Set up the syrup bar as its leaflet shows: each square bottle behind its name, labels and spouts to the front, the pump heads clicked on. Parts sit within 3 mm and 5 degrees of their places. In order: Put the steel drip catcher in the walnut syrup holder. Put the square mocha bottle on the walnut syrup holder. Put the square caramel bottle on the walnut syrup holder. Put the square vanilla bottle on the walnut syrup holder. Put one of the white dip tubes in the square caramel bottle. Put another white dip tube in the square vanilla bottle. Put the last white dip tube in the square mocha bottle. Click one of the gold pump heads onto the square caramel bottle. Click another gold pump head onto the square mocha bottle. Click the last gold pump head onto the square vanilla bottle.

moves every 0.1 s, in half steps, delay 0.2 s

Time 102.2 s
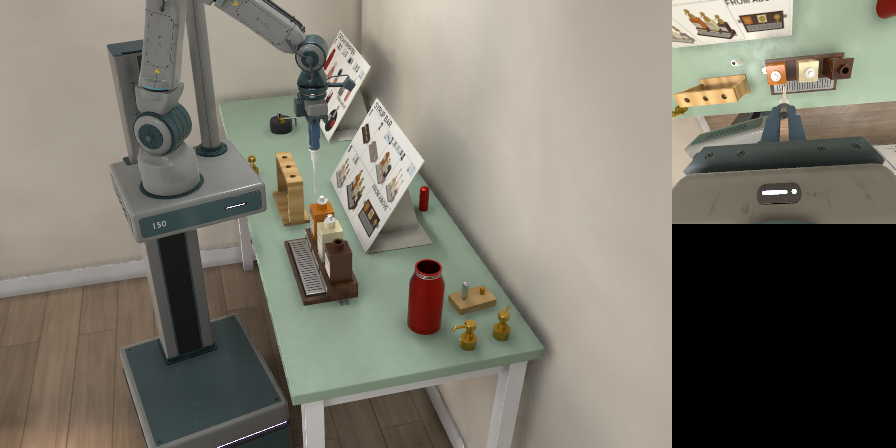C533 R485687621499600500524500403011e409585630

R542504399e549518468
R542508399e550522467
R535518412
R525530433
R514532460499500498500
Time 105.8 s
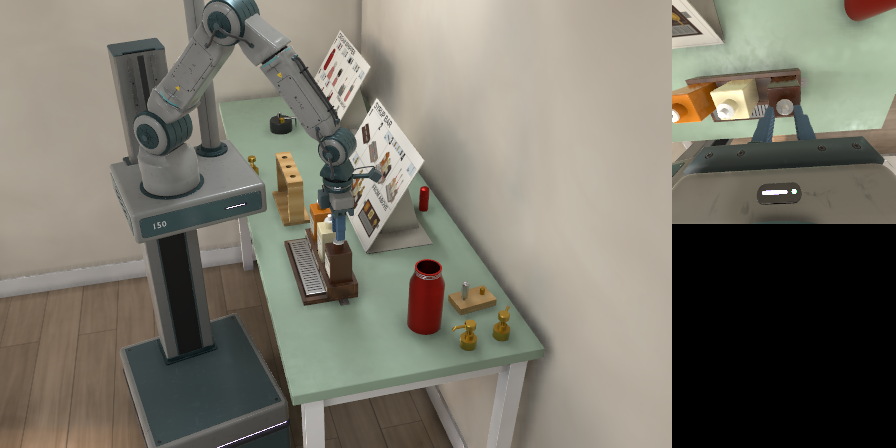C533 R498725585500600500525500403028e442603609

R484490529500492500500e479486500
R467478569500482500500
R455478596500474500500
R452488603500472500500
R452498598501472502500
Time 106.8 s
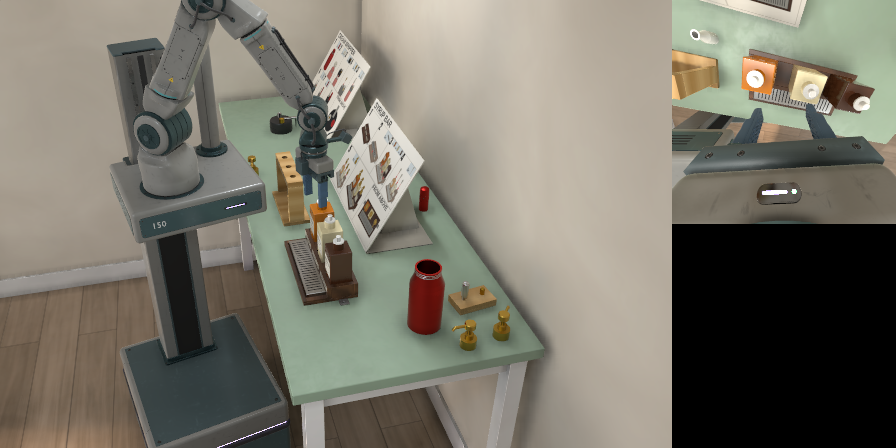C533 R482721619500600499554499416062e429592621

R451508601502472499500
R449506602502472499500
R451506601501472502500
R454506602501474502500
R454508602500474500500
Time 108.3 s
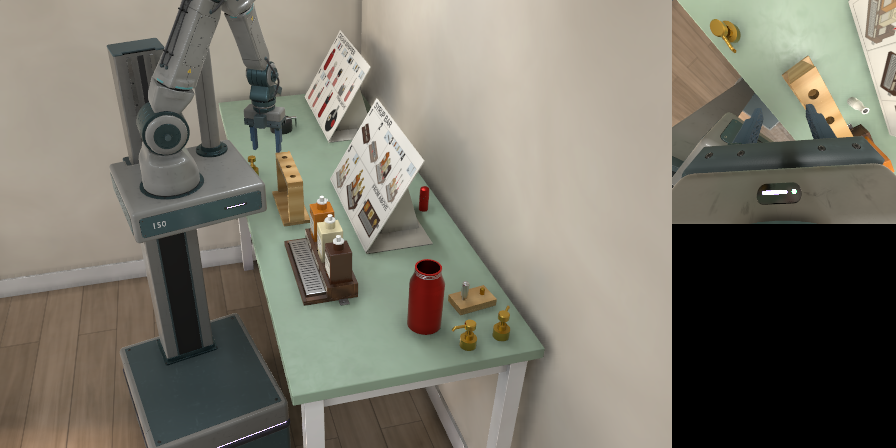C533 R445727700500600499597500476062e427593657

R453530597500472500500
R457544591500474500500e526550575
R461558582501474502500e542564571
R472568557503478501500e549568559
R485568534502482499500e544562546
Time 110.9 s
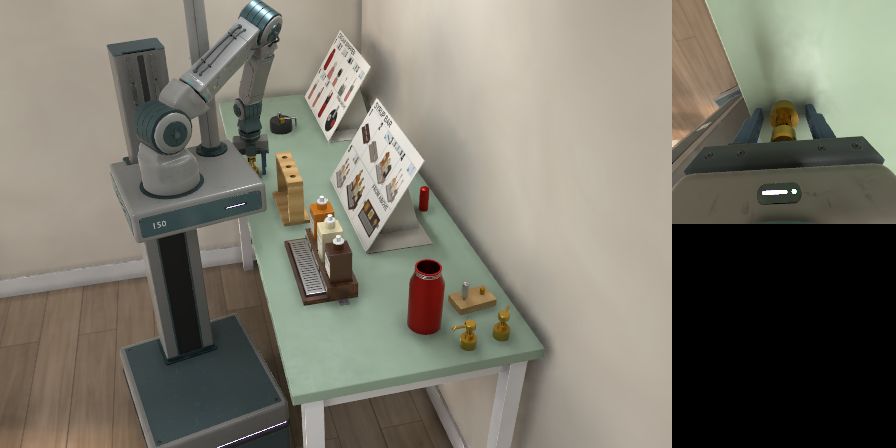C533 R429767735500600500599500513048e447632695

R500496500500502500490
R499478498500504500490
R501452497500508500500
R504422491500516500500
R509402483500526500500
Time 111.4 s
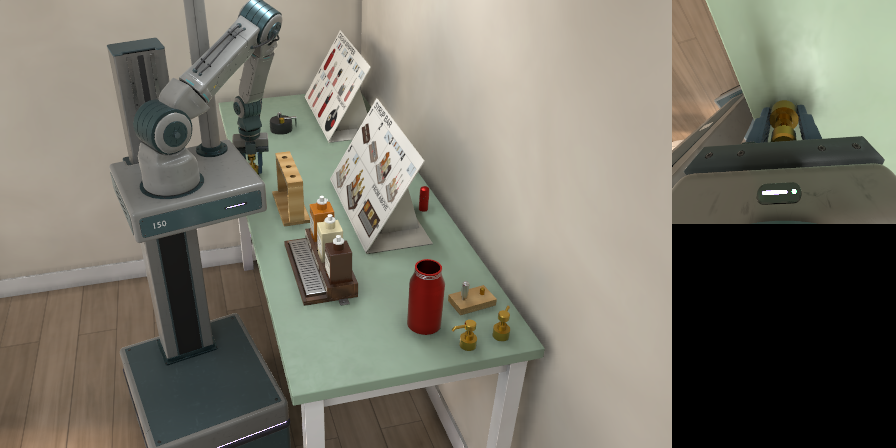C533 R429764734500600500599500511037e447631695

R517396470500532500500
R524400457500534500500
R533412440498534501500
R541424426498534501500
R547440416498534501500
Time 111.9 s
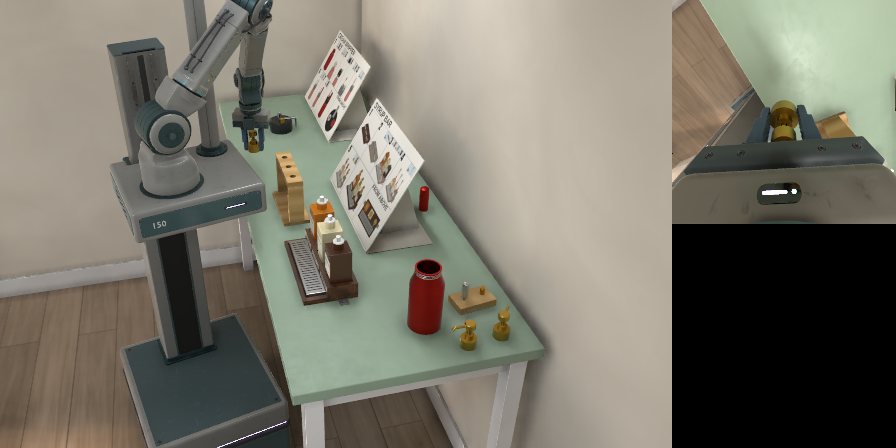C533 R433739727500600501599500485037e444612677

R550452410500534500500
R554466408500534500500
R556474404500534500500
R557480402498534501500
R556484400498532501500
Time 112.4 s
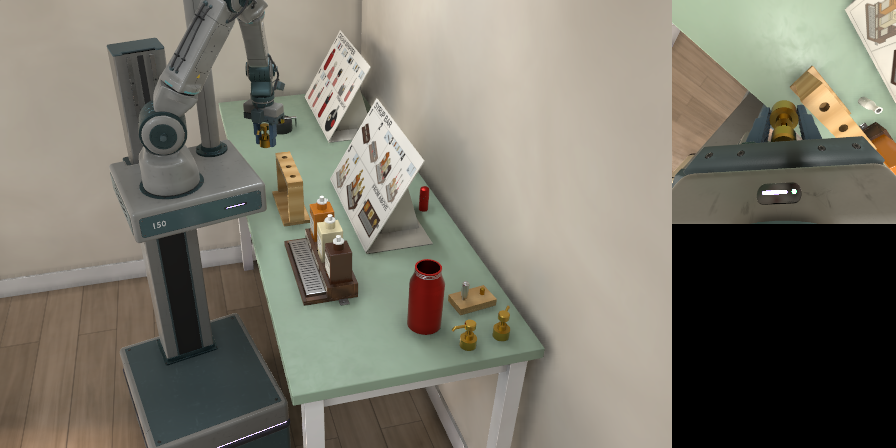C533 R446726704500600501589500455037e438598653

R556486400500532500500
R557488402500534500500
R557488402498534501500e482492444
R557486402497534499500e484494447
R557486402499534498500e484494454
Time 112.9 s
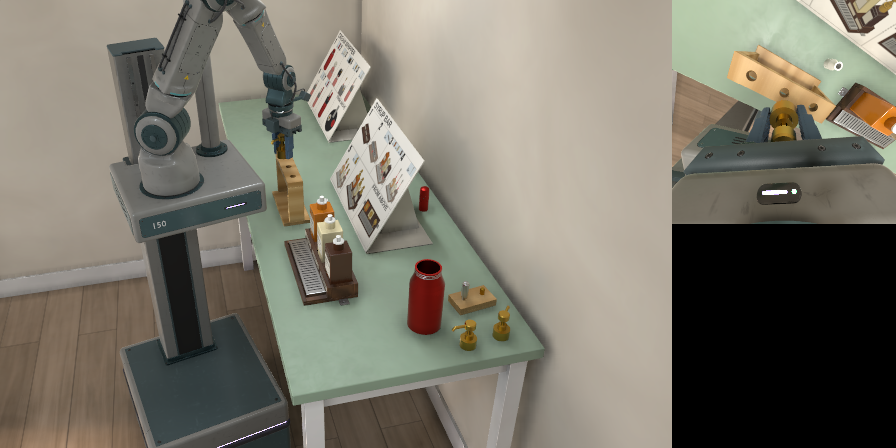C533 R461722677499600501572501430037e432592636

R556488400499534498500
R557490402500532500500
R557492402498534501500
R556496400498534501500
R554504403499532498500
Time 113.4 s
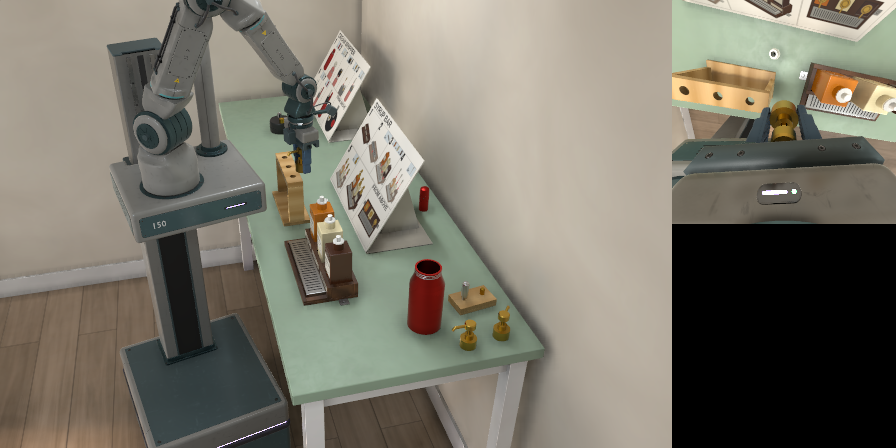C533 R476719651500600501547501412037e428591623

R546518422499526498500
R533530445499518498500
R518526471500510500500
R504514491
hold
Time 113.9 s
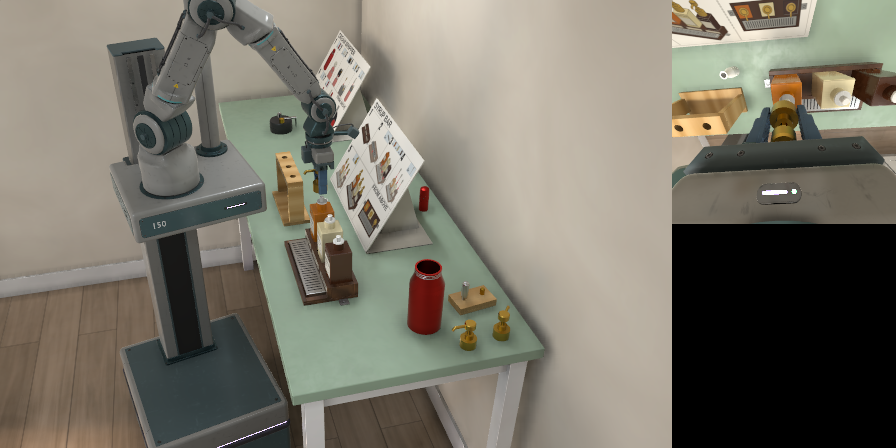C533 R487723631500600500525500403037e433595614

hold
hold
hold
R501504502
R501512502
R501520502
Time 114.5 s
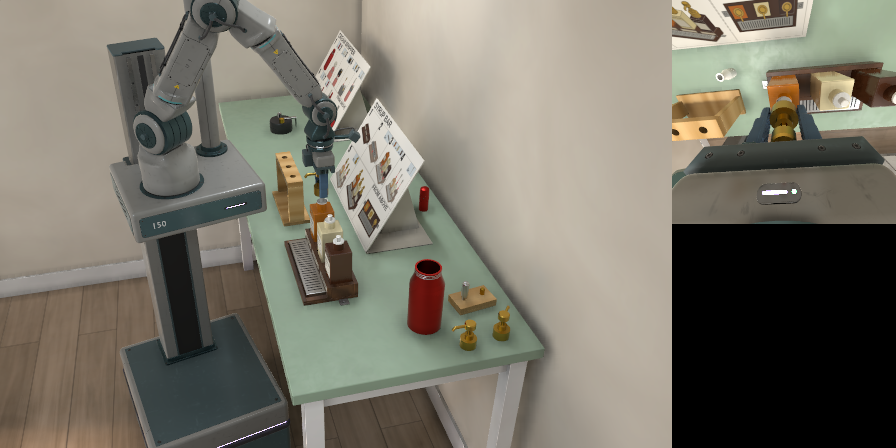C533 R487724631500600500525500403037e435596613

R500524500
R499522498
R500520500
R500522500
R498524501
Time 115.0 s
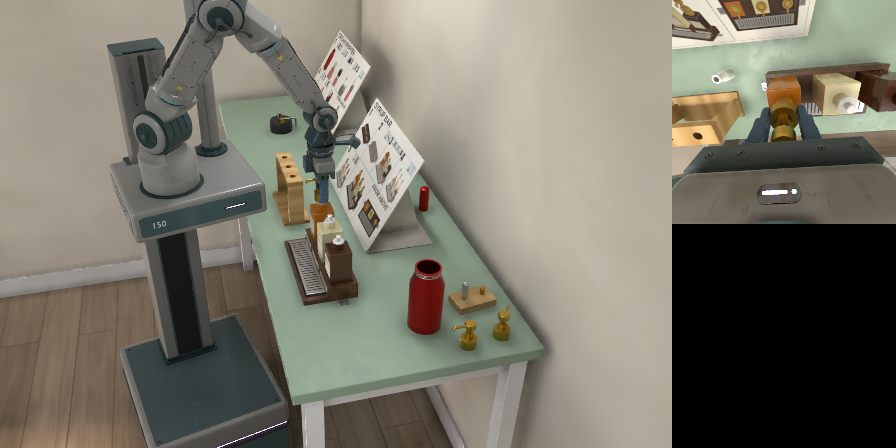C533 R487729631500600501525501403037e438599613

R500522500
R498522501
hold
R498514501500500500500
R498502501
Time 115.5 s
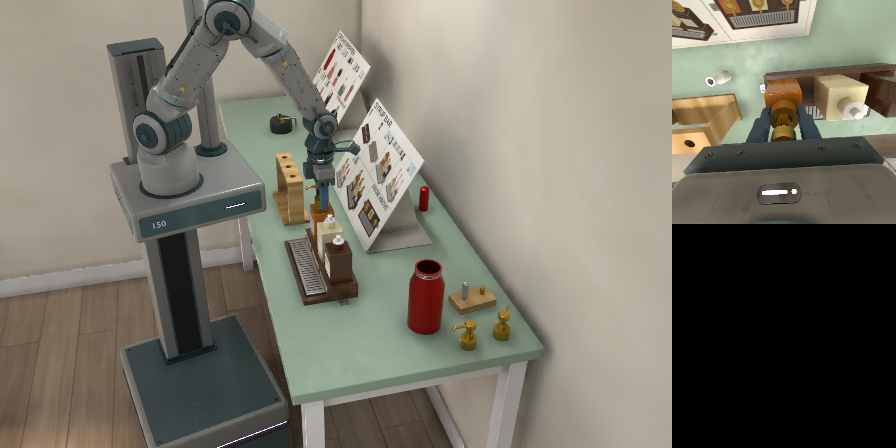C533 R487733631500600500525500403037e442601613

R498492501
R500484500
R500476500
R500478500
R500486500
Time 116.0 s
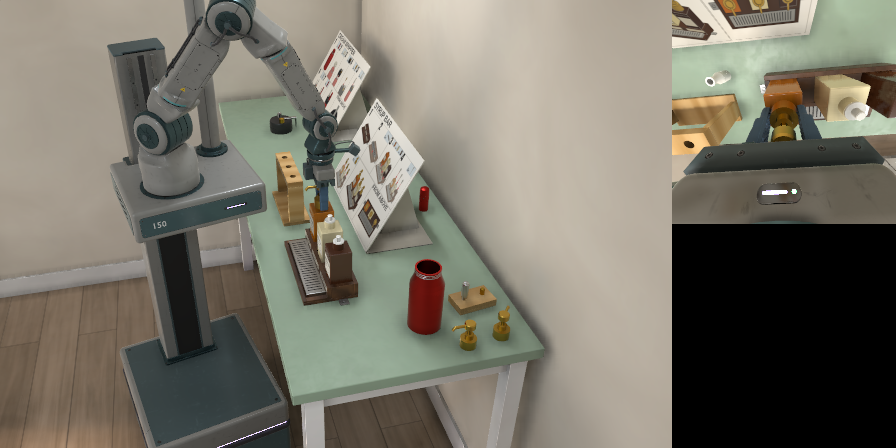C533 R487733631500600500525500403037e442601613

hold
R500494500
hold
hold
hold
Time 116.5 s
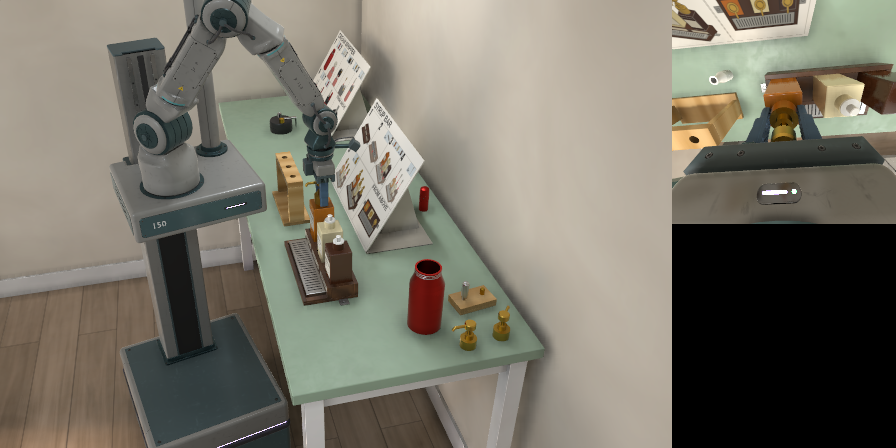C533 R487730631500600500525500403037e440599613

R500506500
R500514500
R500514500
R500510500500500500519
hold
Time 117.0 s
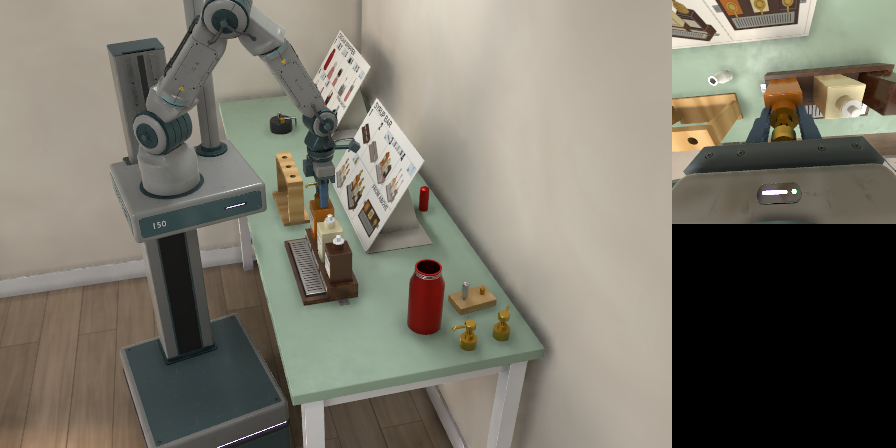C533 R487732631500600500525500403037e441600613

hold
hold
R497498499
R497484499
R500464500
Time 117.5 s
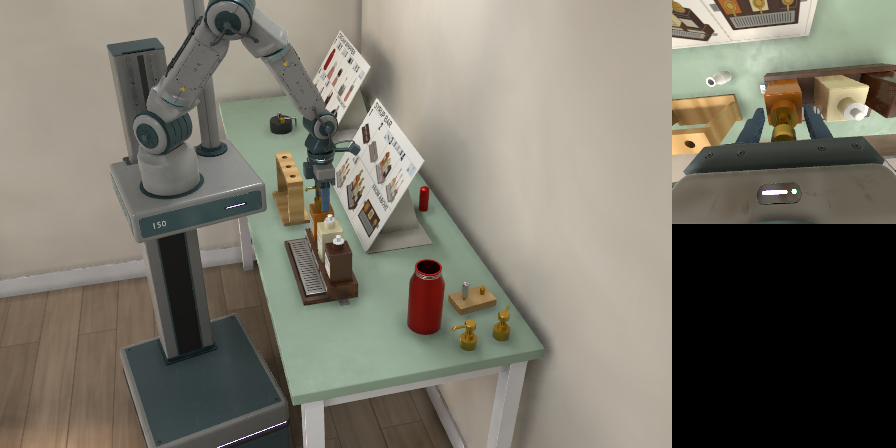C533 R487733631500600500525500403056e442601613

R500436500
R500416500
R500408500
R498410501
R498428501
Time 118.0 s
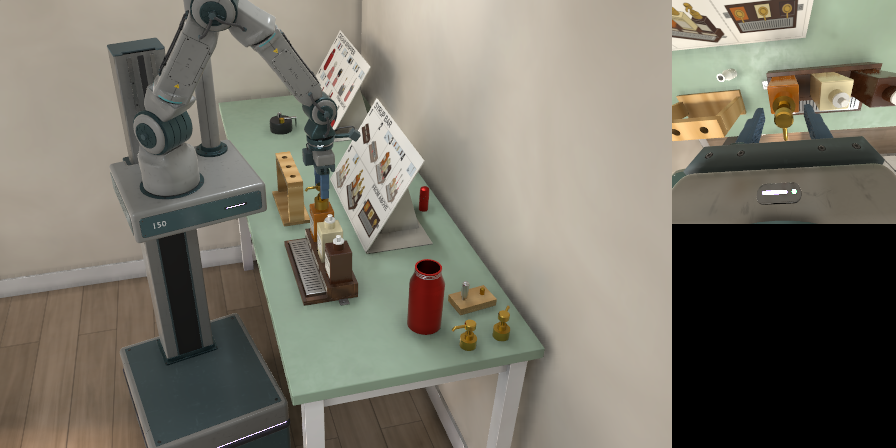C533 R487721631500600500525500403056e432595614

R500450500
R500476500
hold
R500500500
hold
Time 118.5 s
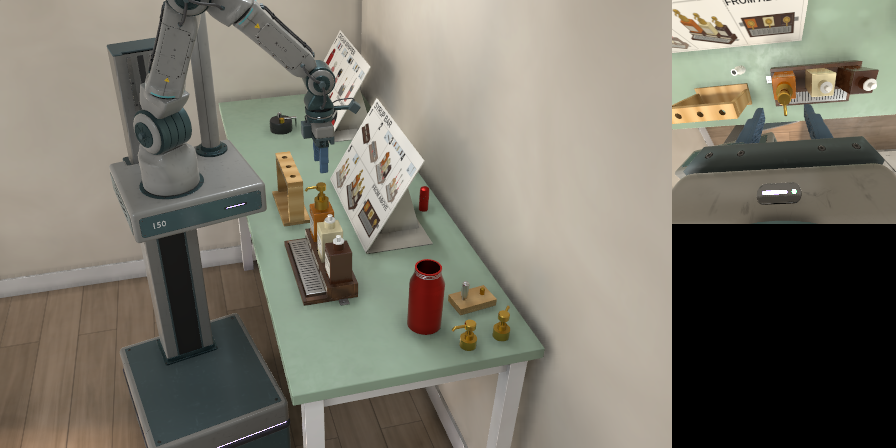C533 R487704631500600500525500403056e421589618

hold
B506500499
B517500498
B529500497
B540500495
B549500493
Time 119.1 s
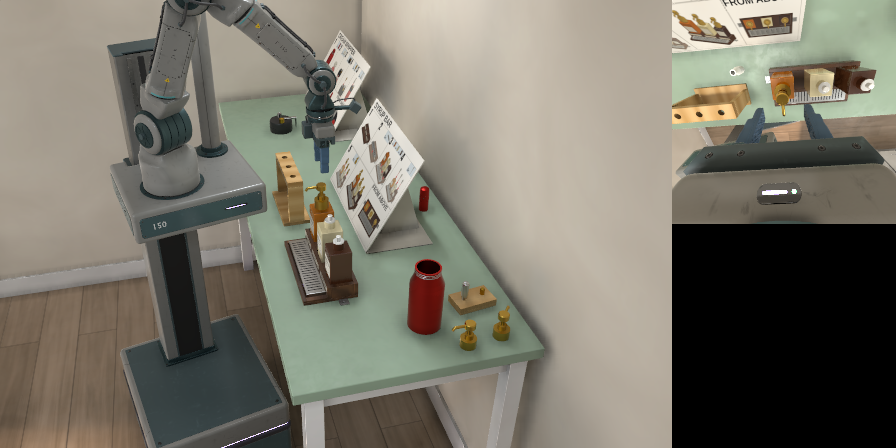C533 R488704629500600500525500403056e422589615

B557499493
B563499492
B567499493
B568500494
B566500494
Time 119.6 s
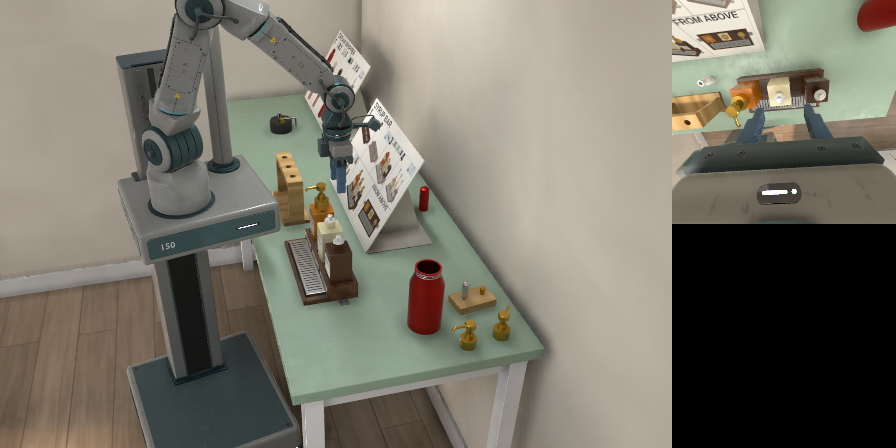C533 R500704602500600500522500403056e433589591

B563500494
B558499493
B550500494
B540500496
B529500498
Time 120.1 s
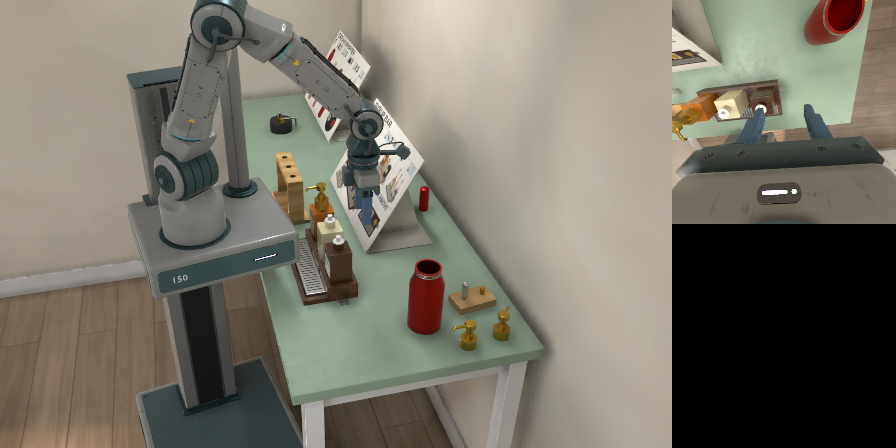C533 R513704568500600500520500402056e446589559

B518500498
hold
hold
hold
hold
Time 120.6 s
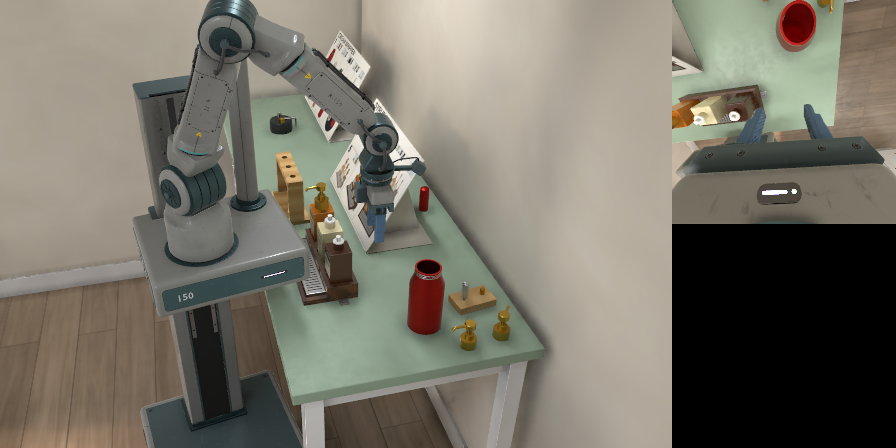C533 R519704554500600500519500402056e451589546

hold
R518504495
R540510489500500500506
R569520480
R587526474500498500500
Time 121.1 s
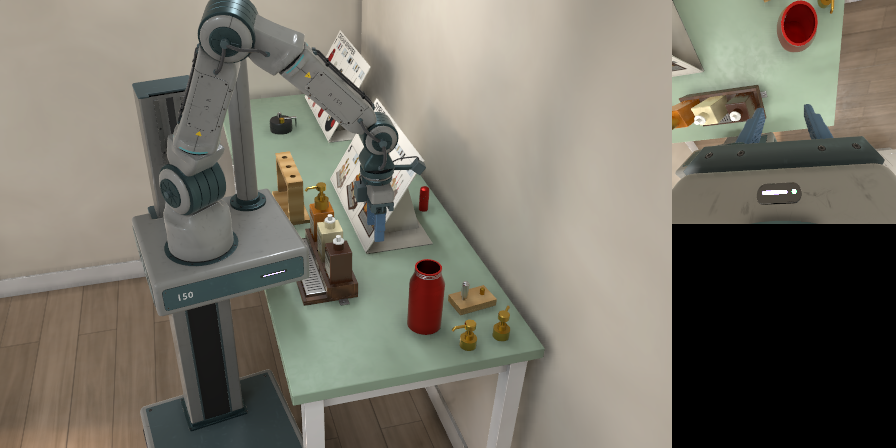C533 R519704555500600500519500402056e452590545

R596530471
R598532470
R599534468499498498500
R597536469
R595540465
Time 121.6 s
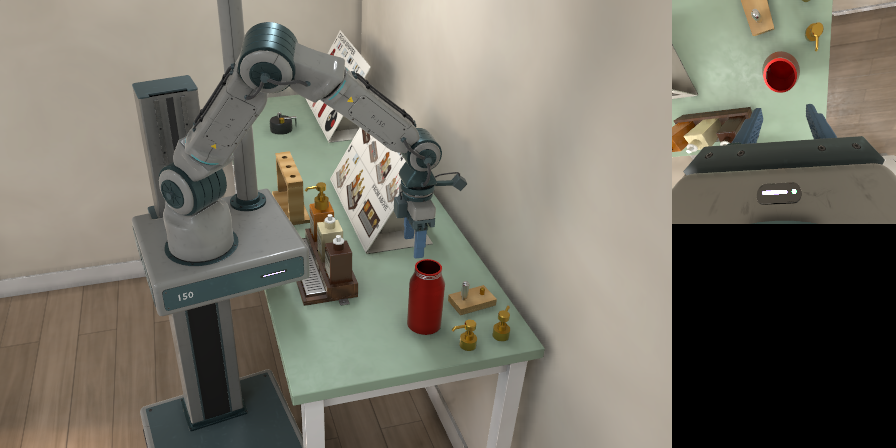C533 R542711548499600500520500402062e471602536

R591546463
R581554461500498500500
R569566464
R547584474501498497500
R524596486
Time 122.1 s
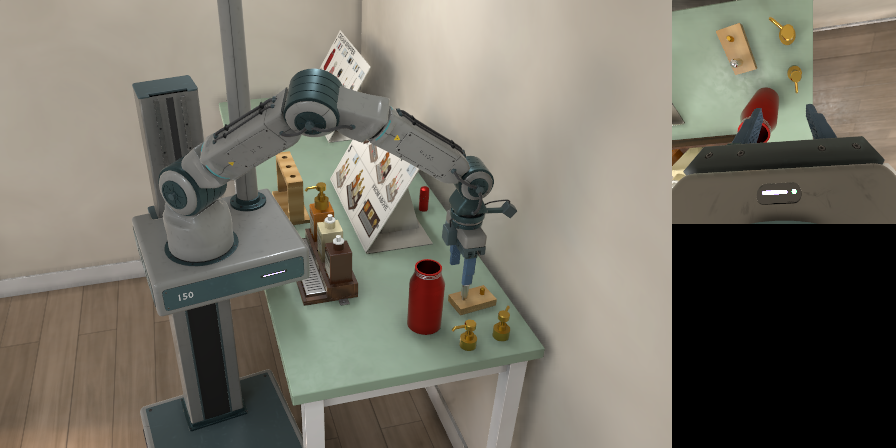C533 R566723539499600500521500402062e490621531

R508590493
R501574497
R500544500
R501518502
R501504502
